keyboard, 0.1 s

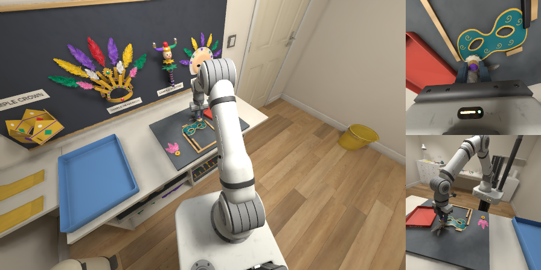R -26 638 694, 0 100 0, -95 0 -31, 25. Camera 708, 0 77 64, 100 0 0

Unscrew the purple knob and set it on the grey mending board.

> d1 q12 x11
